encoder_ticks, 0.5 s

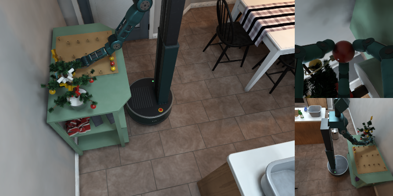R joints -7 30 41 151 -29 74, 704 203 922, 59 73 -35, -73 30 -61, 34, tips 0 -26 152, 21 12 152, -22 13 152. Torso joints 720. Base. Camera 288 1121 2048, -12 -52 -85, -98 20 2
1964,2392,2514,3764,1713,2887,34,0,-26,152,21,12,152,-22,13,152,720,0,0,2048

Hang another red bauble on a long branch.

1964,2392,2513,3764,1713,2886,40,0,-29,153,24,14,153,-25,14,153,720,0,0,2048
